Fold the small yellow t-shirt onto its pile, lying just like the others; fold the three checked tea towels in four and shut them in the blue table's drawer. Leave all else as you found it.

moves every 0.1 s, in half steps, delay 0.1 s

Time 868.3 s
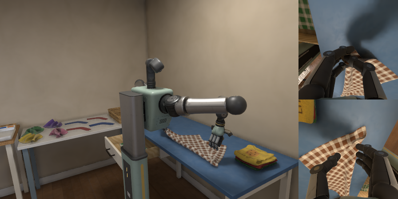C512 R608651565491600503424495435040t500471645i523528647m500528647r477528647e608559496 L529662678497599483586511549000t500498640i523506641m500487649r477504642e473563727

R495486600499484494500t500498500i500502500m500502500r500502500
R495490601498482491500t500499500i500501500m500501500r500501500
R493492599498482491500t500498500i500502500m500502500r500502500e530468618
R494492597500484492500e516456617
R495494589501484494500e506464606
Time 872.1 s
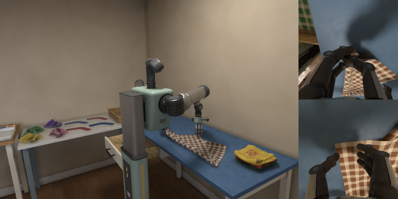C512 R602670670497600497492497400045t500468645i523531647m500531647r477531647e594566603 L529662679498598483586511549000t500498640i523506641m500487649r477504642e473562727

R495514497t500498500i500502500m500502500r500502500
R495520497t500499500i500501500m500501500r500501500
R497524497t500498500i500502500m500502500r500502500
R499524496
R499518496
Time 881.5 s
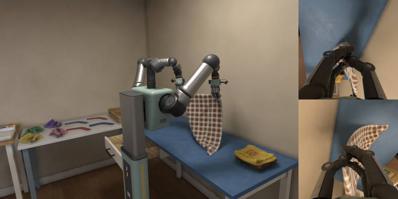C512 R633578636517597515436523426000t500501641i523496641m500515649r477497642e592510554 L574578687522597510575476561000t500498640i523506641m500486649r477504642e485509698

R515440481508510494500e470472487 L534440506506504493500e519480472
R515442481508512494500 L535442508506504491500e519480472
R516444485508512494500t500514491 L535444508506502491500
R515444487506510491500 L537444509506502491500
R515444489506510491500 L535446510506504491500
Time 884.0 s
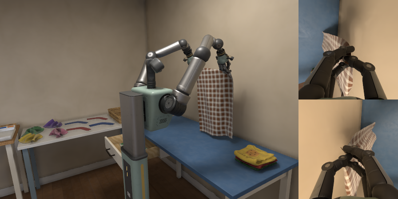C512 R649532632544585530427553457000t500501641i523496641m500515649r477497642e578499552 L607532700546585525572447545000t500498640i523506641m500486649r477504643e504499674

R497498497
hold
hold
hold
hold
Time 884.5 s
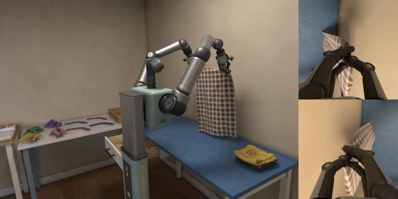C512 R649532632544585530427553457000t500501641i523496641m500515649r477497642e578499552 L607532700546585525572447545000t500498640i523506641m500486649r477504643e504499674

hold
hold
hold
hold
hold
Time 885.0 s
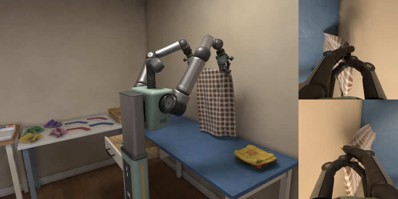C512 R649532632544585530427553457000t500501641i523496641m500515649r477497642e578499552 L607532700546585525572447545000t500498640i523506641m500486649r477504643e504499674

hold
hold
hold
hold
hold
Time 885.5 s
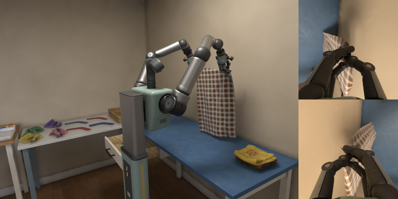C512 R649532632544585530427553457000t500501641i523496641m500515649r477497642e578499552 L607532700546585525572447545000t500498640i523506641m500486649r477504643e504499674

hold
hold
hold
hold
hold
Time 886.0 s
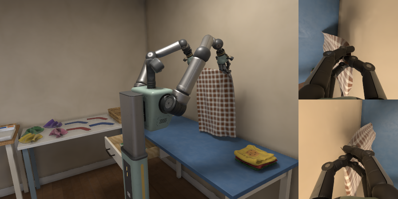C512 R649532632544585530427553457000t500501641i523496641m500515649r477497642e578499552 L607532700546585525572447545000t500498640i523506641m500486649r477504643e504499674

hold
hold
hold
hold
hold
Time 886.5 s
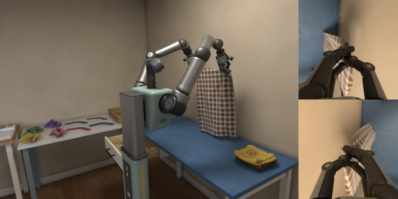C512 R649532632544585530427553457000t500501641i523496641m500515649r477497642e578499552 L607532700546585525572447545000t500498640i523506641m500486649r477504643e504499674

hold
hold
hold
hold
hold
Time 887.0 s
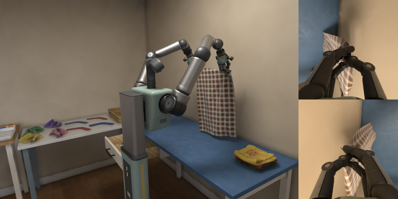C512 R649532632544585530427553457000t500501641i523496641m500515649r477497642e578499552 L607532700546585525572447545000t500498640i523506641m500486649r477504643e504499674

hold
hold
hold
L496496499
R497500497502500499500 L496492499500500498500
R496504499 L496484499
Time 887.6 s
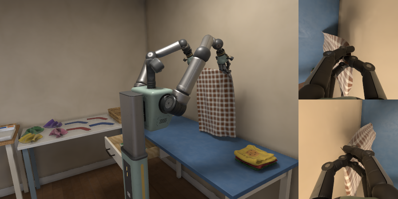C512 R649532632544584530427553457000t500501641i523496641m500515649r477497642e579499551 L607531700547585525572447545000t500498640i523506641m500486649r477504643e504499674

R497506497503500497500 L497478497501500496500
R499506498 L497476497503500497500
R499506498 L496478499503498497500
R496504499500500498500 L496484499
R497502497 L498490500500500498500
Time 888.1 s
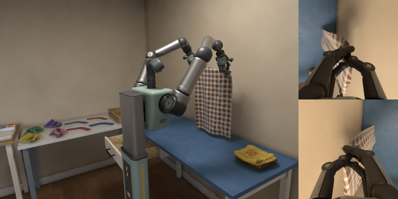C512 R649534632546583531428555458000t500501641i523496641m500515649r477498642e580500548 L607526700549583527570445545000t500498640i523506641m500486649r477504643e504498671

R499500498 L498494500
hold
hold
hold
hold
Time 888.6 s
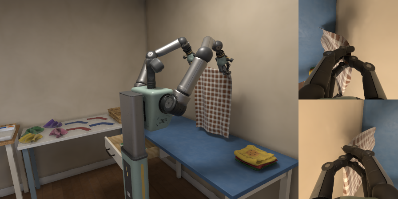C512 R649534632546583532428556458000t500501641i523496641m500515649r477497642e580500548 L608525700549583527570444545000t500498640i523506641m500486649r477504643e504498671

hold
hold
hold
hold
hold
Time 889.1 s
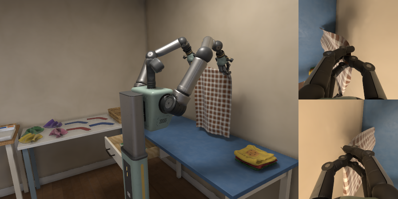C512 R649534632546583532428556458000t500501641i523496641m500515649r477497642e580500548 L607525700549583527570444545000t500498640i523506641m500486649r477504643e504498671

hold
hold
hold
hold
hold
L496498499502502500500
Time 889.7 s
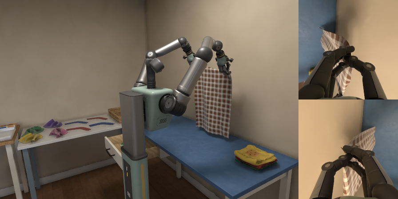C512 R649534632546583532428556458000t500501641i523496641m500515649r477497642e580500548 L607525700549583527570444545000t500498640i523506641m500486649r477504643e504498671

L496500499504506501500
L496500499507514504500e497498493
R497500495 L496498501511518507500
L494498501515524508500
R499500496 L496498501517526508500
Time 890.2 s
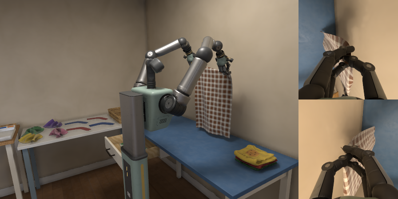C512 R649534632546583532428556458000t500501641i523496641m500515649r477498642e580500547 L607526700549583527578445530000t500498640i523506641m500486649r477504643e502497670

R499500496 L495500503515524508500m500522491
L496500501513522505500
R499500498 L496500501509516504500e504504509
L496498501505510503500
hold
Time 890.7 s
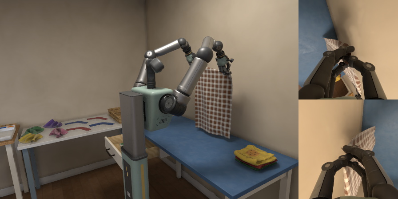C512 R649534631546583532428556458000t500501641i523496641m500515649r477498643e580500547 L607526700549583527585447509000t500498640i523506641m500486649r477504643e502497670

hold
hold
hold
hold
hold
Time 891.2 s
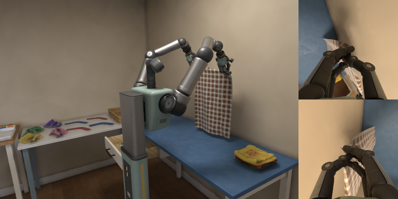C512 R649534631546583532428556458000t500501641i523496641m500515649r477498643e581500547 L607526700549583527585447509000t500498640i523506641m500486649r477504643e502497670

hold
hold
hold
hold
hold
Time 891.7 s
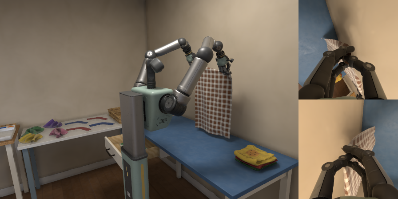C512 R649534631546583532428556458000t500501641i523496641m500515649r477498643e581500547 L607526700549583527585447509000t500498640i523506641m500486649r477504643e502497670

hold
R497504497 L496504499498496500500
R497512497 L497512497494492499500
R497524495499500504500 L495522495490488498500
R496532491497500505500 L494532490488484499500
R492536480496500507500 L490536479489488504500
R487534468496500507500 L487534468492496506500
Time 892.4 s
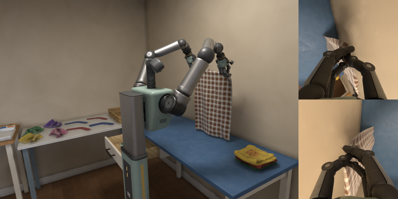C512 R648540630544585530427553457000t500501641i523496641m500515649r477498643e583502544 L607532699547585525583448521000t500498640i523506641m500486649r477504643e502498673

R480534462496500507500e507504471 L480532462494500507500
R472534463496500507500 L471534465496500507500
R468534468494500509500 L466534471496500507500
R467536474494500509500 L465534475494500509500
R466536480496500509500 L466536478494500509500
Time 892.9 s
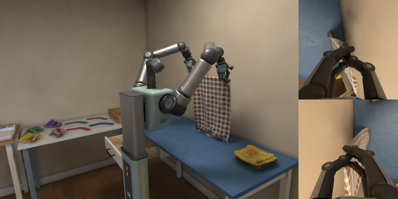C512 R642551621537589526423545455000t500501641i523496641m500515649r477498643e585503535 L600542690540589521586456524000t500498640i523506641m500486649r477504643e498498677

R464536477496500509500 L464538477494500509500
R465536475494500509500 L462536477494500509500
R463536475494500509500 L460534476494500509500
R460536476496500509500 L462534477494500509500
R462536479496500509500 L462536479494500509500
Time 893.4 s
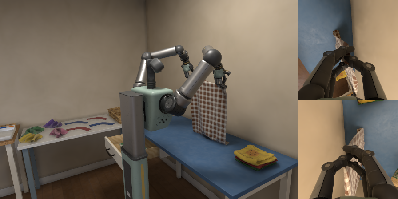C512 R633560615530593523420538453000t500501641i523496641m500516649r477498643e587506528 L591552684533593517589463526000t500498640i523506641m500486649r477504643e493500683

R464536479494500509500 L464536479494502507500
R463538481494500509500e505506489 L461536481494502507500
R461536483496500509500 L461536481494500509500
R461534481496500509500 L461536481496500509500
R462536479494500509500 L461536481496500509500
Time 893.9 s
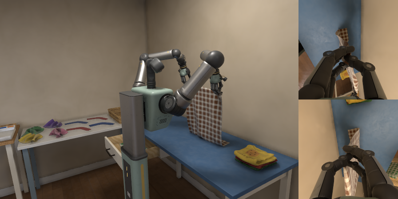C512 R623570610523596518418529451000t500501641i523496641m500516649r477498642e589508524 L582562679527596512592471527000t500498640i523506641m500486649r477504643e489503688

R464536479494500507500 L463534481494500509500e487504511
R463536481496500507500 L463536481494500509500e483498504
R463536481496500509500 L461536481494500507500e486502507
R461536481496500509500 L461536481494500509500
R463538483494498509500 L461536481494502509500
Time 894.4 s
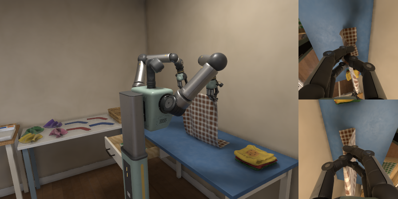C512 R614581605516598514416521450000t500501641i523496641m500516649r477498642e592511520 L572572674519598508594479528000t500498640i523506641m500486649r477504643e485504691

R463538481494498509500 L463536481494502509500
R463538481496500509500 L465538482496500507500
R465536482496500509500 L465538482496500509500
R466538480494500509500 L464536479494500509500
R466538480493500511500e508510500 L466536480493500511500
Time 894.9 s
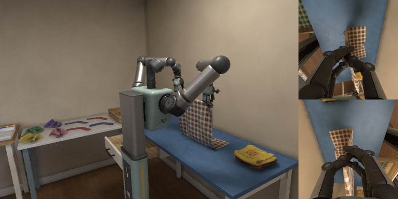C512 R605591600508599509415512449000t500502641i523496641m500516649r477497642e595515518 L563583669511599503595488528000t500498640i523506641m500486649r477504643e484508697

R465538482493500511500 L465538482493500511500
R465538482493500511500 L465540482493500511500
R466540480493500511500 L465540482491500510500
R467538482493500511500 L468538480491502510500
R467540482493498513500 L466538480493502511500
